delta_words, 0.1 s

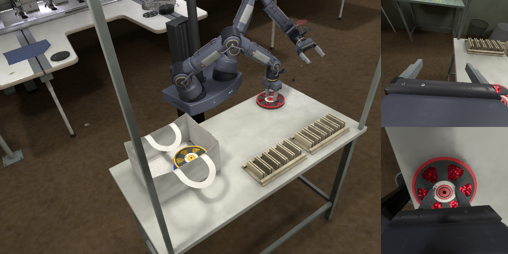R 361 1047 1482, 0 100 0, 56 0 -83, 52. L 625 876 1589, 47 47 -75, -85 0 -53, 110. Base. Camera 1051, -7 63 77, 99 11 0

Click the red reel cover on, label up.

R left 1 down 16 open 1 L down 1 away 1 tipaway 0 B500500500
